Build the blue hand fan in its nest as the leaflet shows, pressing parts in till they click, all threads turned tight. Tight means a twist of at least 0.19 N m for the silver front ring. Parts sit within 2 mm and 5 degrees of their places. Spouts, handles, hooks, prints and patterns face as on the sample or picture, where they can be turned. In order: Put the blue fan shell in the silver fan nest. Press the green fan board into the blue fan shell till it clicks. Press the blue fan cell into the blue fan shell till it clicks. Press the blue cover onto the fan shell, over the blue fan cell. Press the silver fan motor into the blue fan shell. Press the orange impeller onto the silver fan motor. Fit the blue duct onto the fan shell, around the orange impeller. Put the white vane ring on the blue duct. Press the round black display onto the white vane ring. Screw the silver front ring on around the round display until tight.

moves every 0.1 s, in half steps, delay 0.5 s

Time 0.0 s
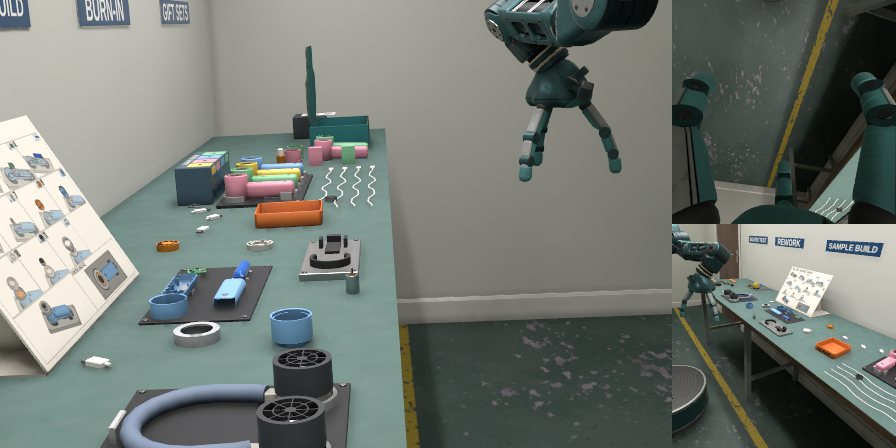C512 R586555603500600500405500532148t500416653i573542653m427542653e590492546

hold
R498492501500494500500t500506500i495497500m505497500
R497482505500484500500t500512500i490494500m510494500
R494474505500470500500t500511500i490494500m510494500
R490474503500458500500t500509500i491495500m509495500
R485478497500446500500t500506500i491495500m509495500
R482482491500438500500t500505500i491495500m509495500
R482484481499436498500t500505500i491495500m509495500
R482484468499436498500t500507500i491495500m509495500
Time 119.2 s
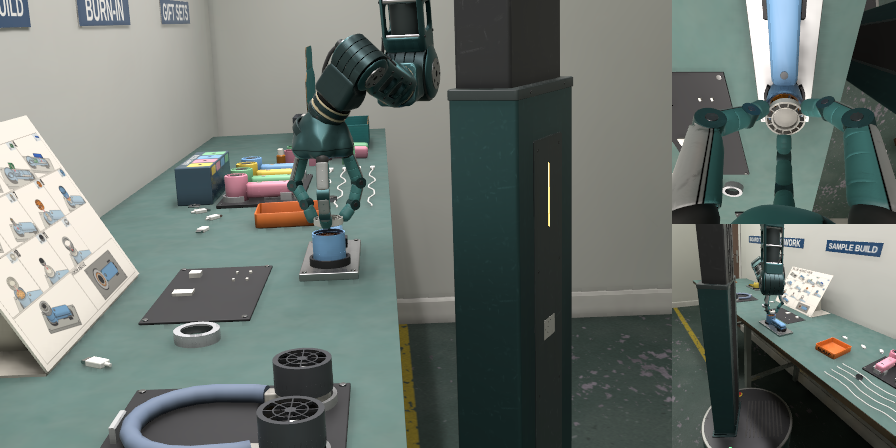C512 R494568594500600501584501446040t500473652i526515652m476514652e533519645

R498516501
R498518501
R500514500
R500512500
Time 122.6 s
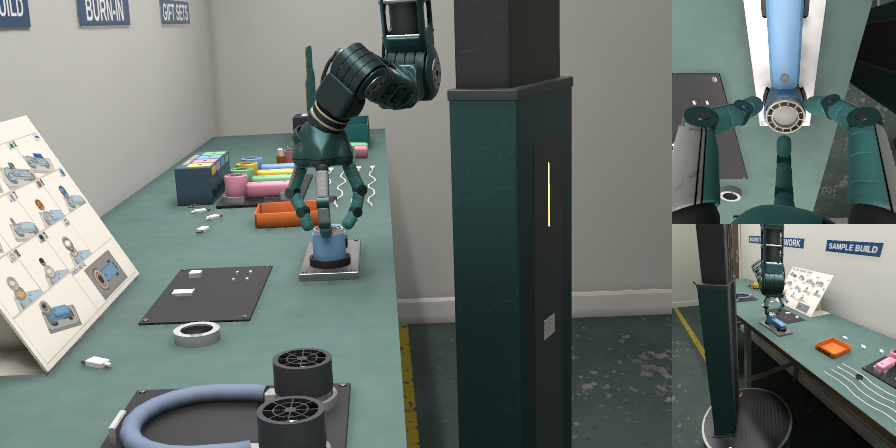C512 R494570594500600500584500446053t500465653i530517652m470517652e533519646

hold
Rt500498501i502501501m498501501
Rt500486503i512507503m487507503
Rt500472504i528516504m472516504
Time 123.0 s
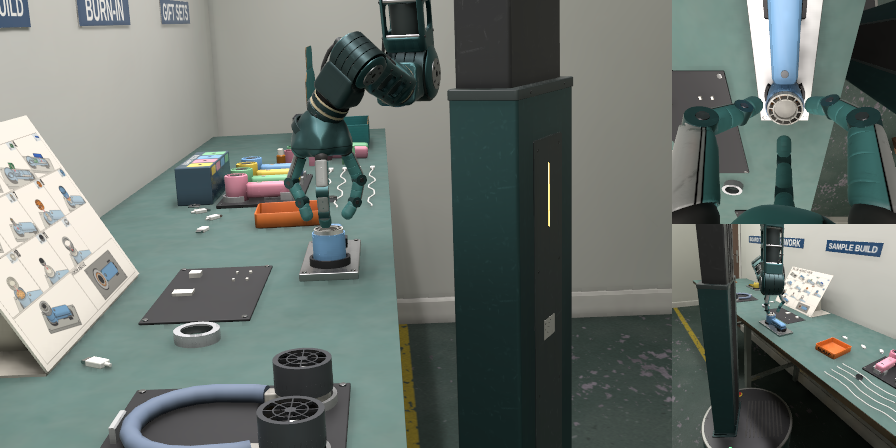C512 R494567594500600500584500446053t500465653i530517652m470517652e533519645

Rt500458500i537521500m463521500
Ri532518497m468518497
Rt500477496
Rt500491497
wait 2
R495488512500504497500t500504500i499499499m501499499
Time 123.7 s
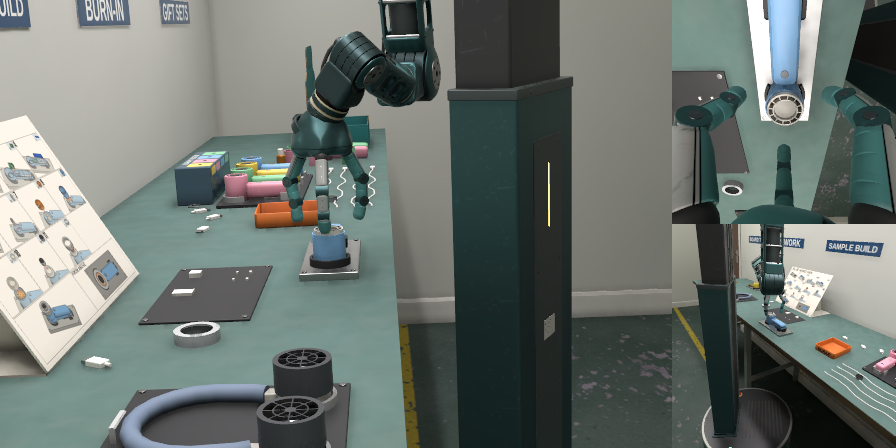C512 R494567594500600500584500446122t500430656i560535656m440535656e533519645

R487476529502510493500t500514500i494496500m506496500
R482474556504520486500t500513500i490494500m510494500
R476480584506528482500t500510500i490494500m510494500
R472490608509534480500t500505500i491495500m509495500
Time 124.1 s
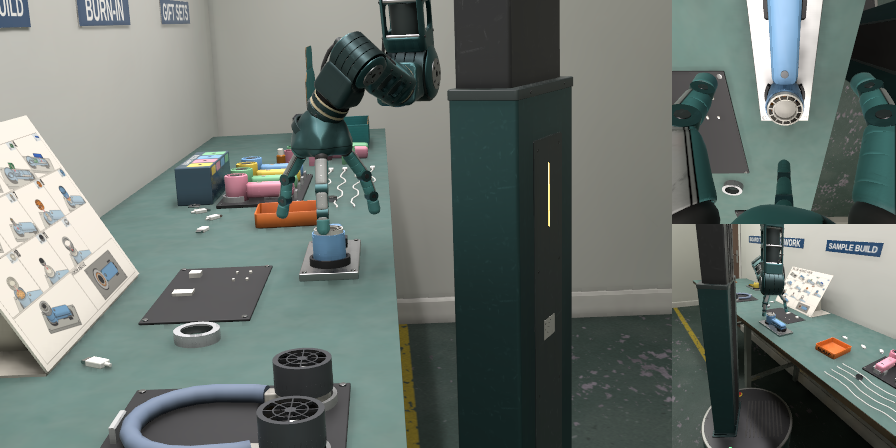C512 R494567594500600500584500446148t500416653i572542653m427542653e533519645

R471496619511536478500t500504500i491495500m509495500
R471500625512538480500t500504500i490494500m509495500
R473504625513536481500t500505500i490494500m509495500
R478508627514534486500t500507500i491495500m509495500
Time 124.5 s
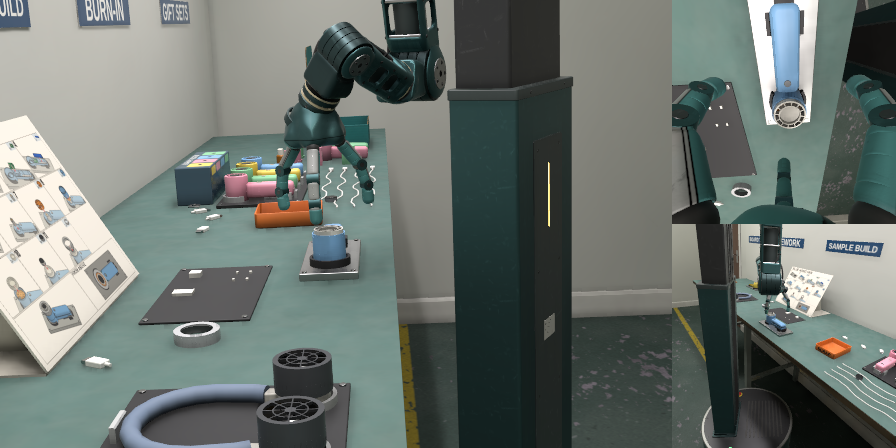C512 R492563602508600501578495438130t500429653i565537653m435537653e538519644

R483510628514530491500t500508500i490494500m510494500
R493512630512526498500t500508500i490494500m510494500
R503514630510524502500t500508499i490494497m510494498
R507514629509522508500t500508500i490494492m510494493
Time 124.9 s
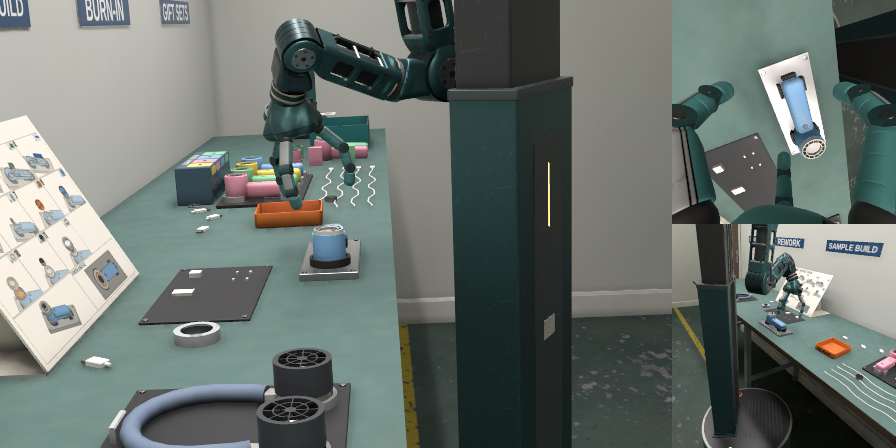C512 R486562627524597503558489419110t500435653i553531653m446531653e542520633

R509516627509520511500t500508500i490494488m510494489
R512518628507520512500t500510498i489494487m511494486
R512518628506518513500t500512492i491495491m510494490
R513520629506518513500t500512488i497498495m503498494
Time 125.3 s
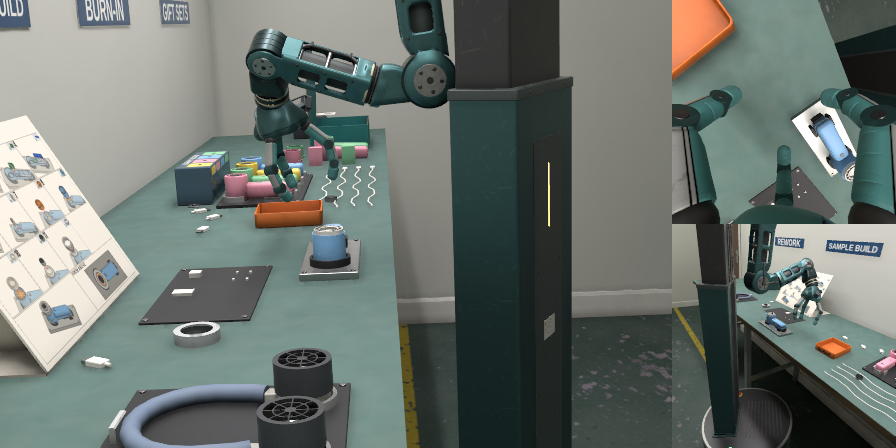C512 R484564654530595504538491408086t500444653i542524653m457525653e537521626

R514522628506518513500t500512486i498499498m502499498
R516522627504518515500t500510492i499499499m501499499
R516524627503518516500t500504502i496497498m505497498
R517526628503518516500t500494506i499499500m502499500
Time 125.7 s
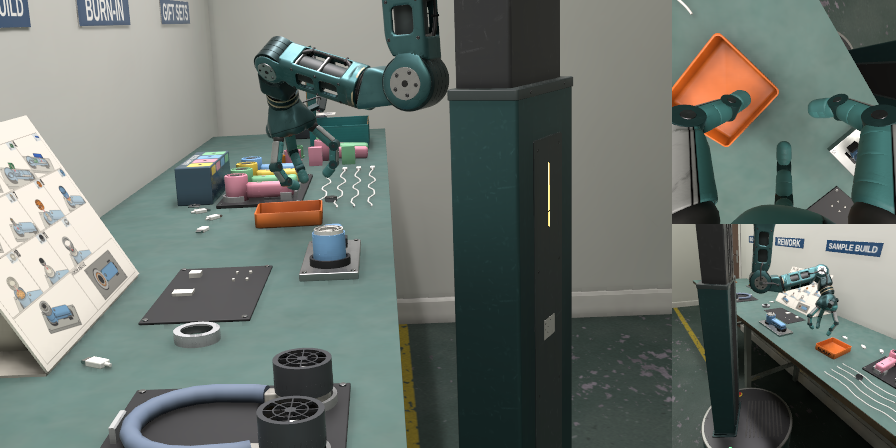C512 R486567677525597503525496403062t500453652i530517641m469518642e532521625

R516530624503516516500t500498500
R516532611501514514500t500502495
R512532594500512513500t500506494
R508528563500508510500
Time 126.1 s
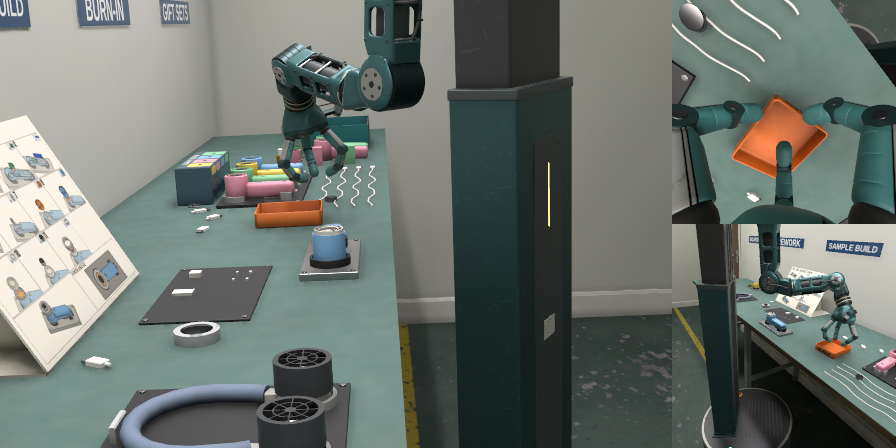C512 R489572707514599501511500401043t500470638i525515636m474515636e520521637

R505524537502504506500
R500514516503502503500t500501500
hold
hold
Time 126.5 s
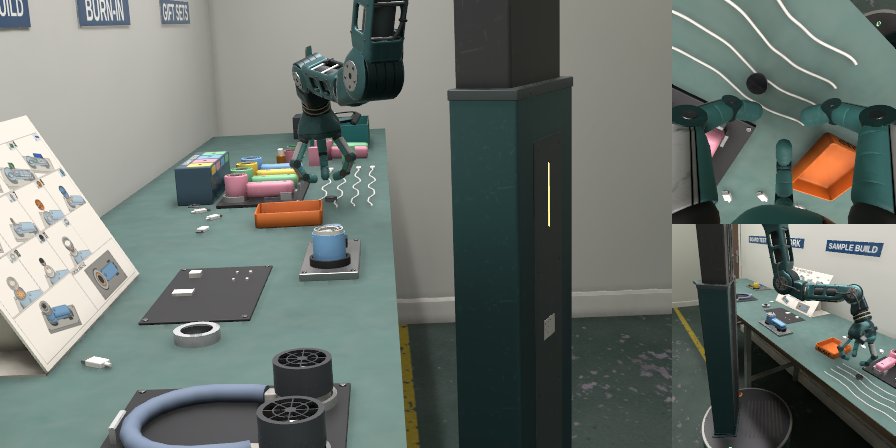C512 R493579731504600500499500400041t500469638i524514636m476514636e516516654

R499500498500500500500
R500504500
R502516496
R504526492
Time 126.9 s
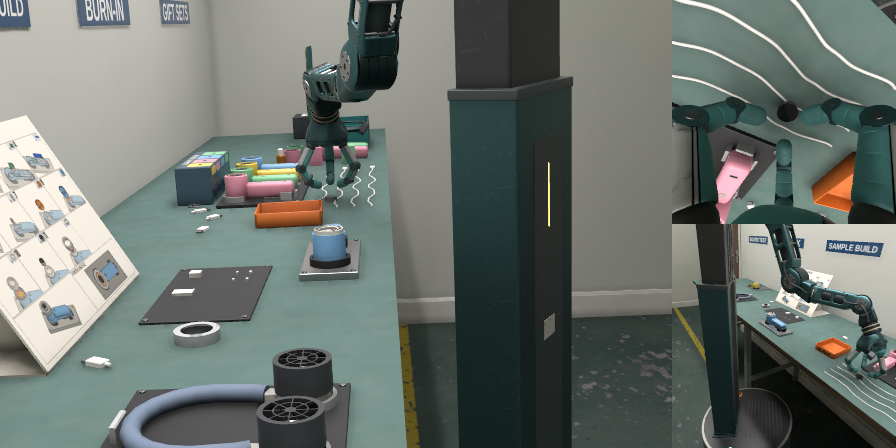C512 R494583738500600500496500400039t500472637i524514636m476514636e515515659

R504530492
R502526496
R500516500
R500506500
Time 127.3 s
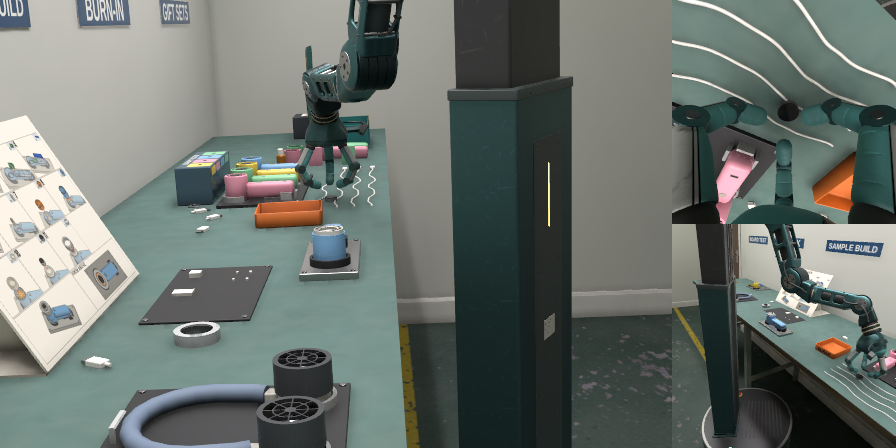C512 R493583738500600500496500400039t500472637i524514636m476514636e515515659

hold
Rt500503500i498499500m502499500
Rt500508500i493496500m507496500
R500500500t500512500i490494500m510494500
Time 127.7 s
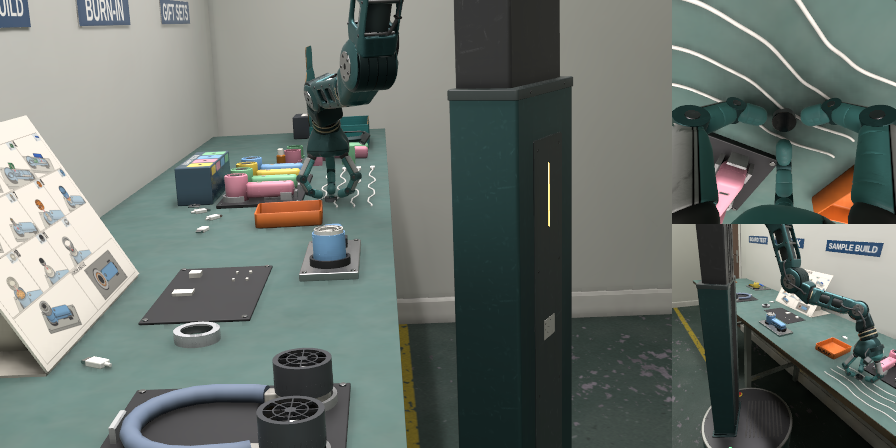C512 R494589736500600500496500400039t500472637i524514636m476514636e515515659

Rt500511500i490494500m510494500
Rt500498499i499499499m501499499
Rt500498498i497498497m503498497
Rt500499497m504498496
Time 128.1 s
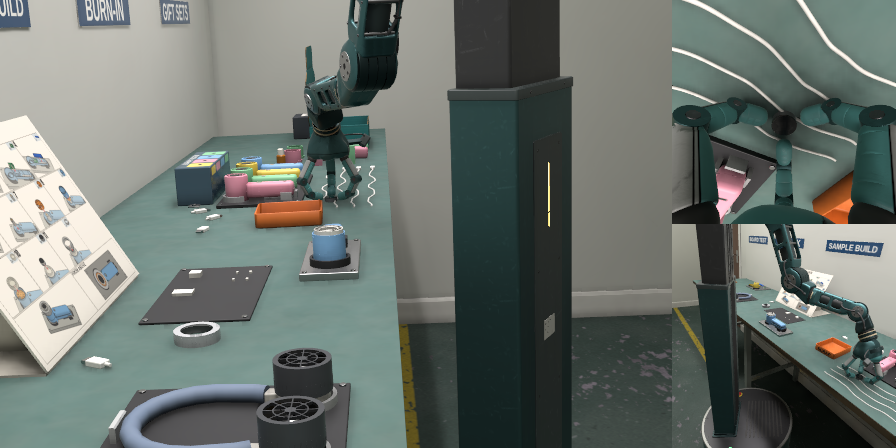C512 R494589737500600500496500400035t500475637i522513636m478513637e515515659

Rt500503499i496497498m505497498
Rm503498499
Rt500503499i496497498m504498498
Rt500504498i495497497m505497497
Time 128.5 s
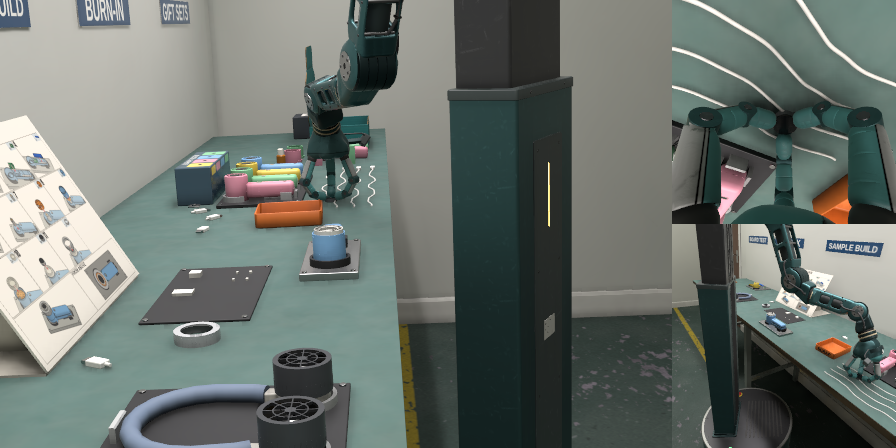C512 R494589737500600500496500400023t500479636i517510636m483510636e515515659

R500500500i494497496
R499488496t500505498i493496496m506496496
R497472487500498497500
R490462462502494493500t500506497i492495495m508496495
R485460432503488487500
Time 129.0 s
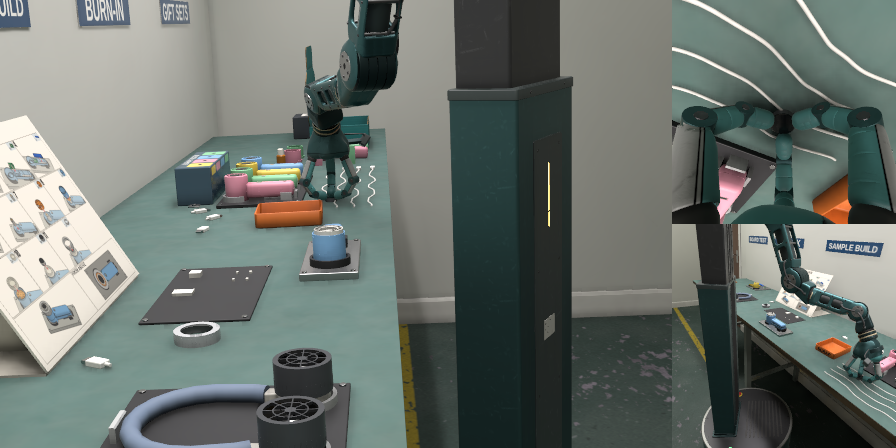C512 R494589737500600500496500400021t500480636i516509636m485509636e515515659

R481464402503484485500
R480466384502480483500
R478470376500476482500
R478474373500476482500
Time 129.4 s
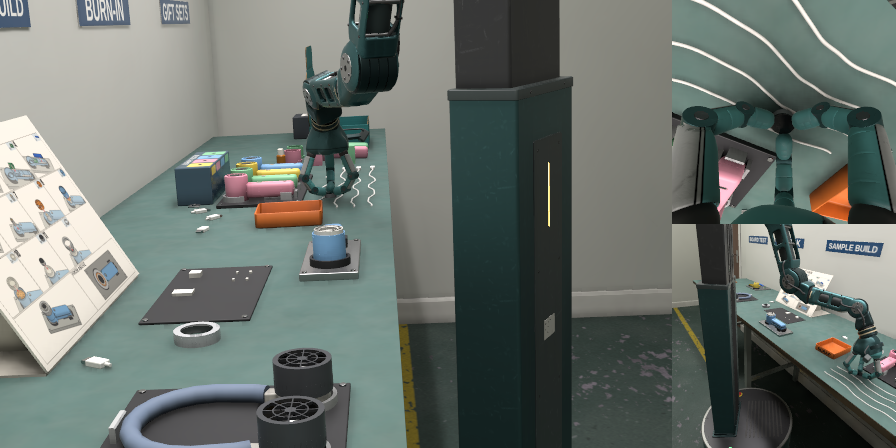C512 R493584733502600501497501400021t500480636i516509636m485509636e516516655

R478478373498476481500
R481482373496476483500
R480484372494476484500
R482484370494476484500
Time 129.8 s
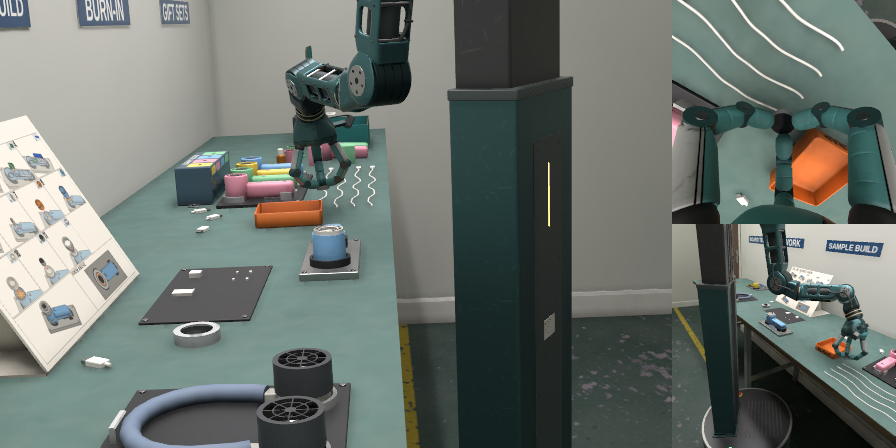C512 R489577711513599504512503401021t500480636i516509636m485509636e521521636

R483484369493474485500
R486486369493474488500
R490488371491472489500
R494490370491470492500
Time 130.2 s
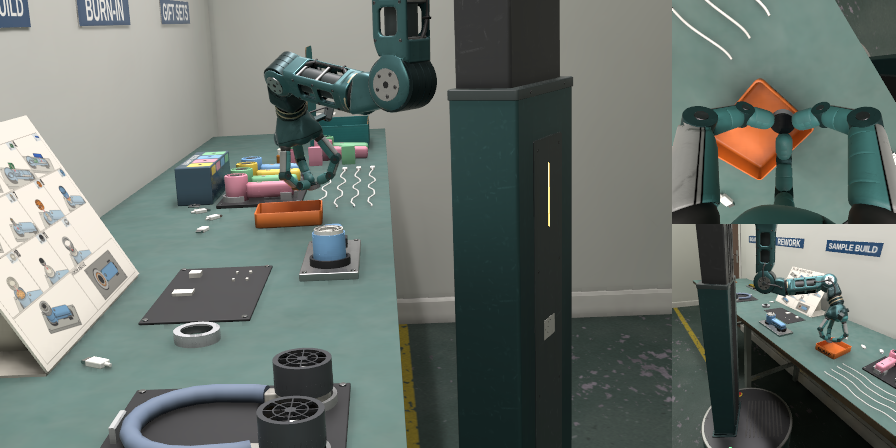C512 R486573684525597507529499404021t500480636i516509636m485509636e530521625

R499490369487468497500
R507490367484466503500
R517492370482460510500
R526494370480456516500
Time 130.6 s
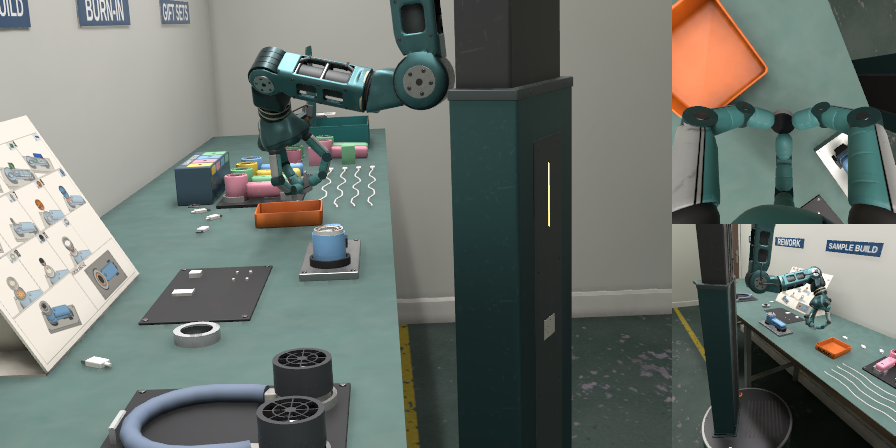C512 R483569657532594509546493412021t500480636i516509636m485509636e538520626

R532496375479454522500
R535498378479454522500
R532502388482456522500
R528506399485460523500
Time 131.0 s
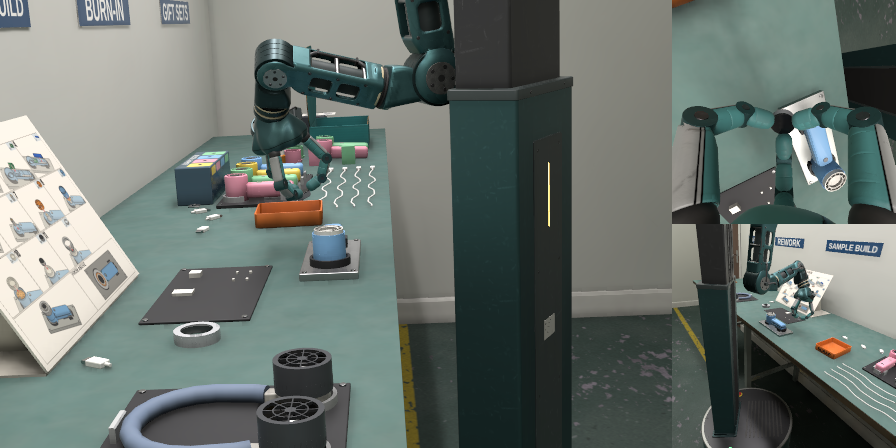C512 R485567630528595510568488427021t500480636i516509636m485509636e542520634

R523510424488470517500
R516514450493480511500
R508512475497490505500
hold
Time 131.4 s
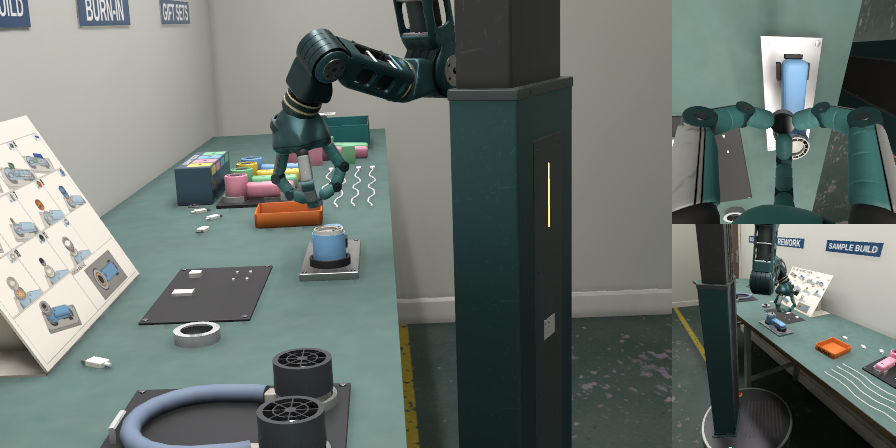C512 R491567606510599505589493455021t500480636i516509636m485509636e540518647

R500500497497500500500
hold
R500502500
R503508500
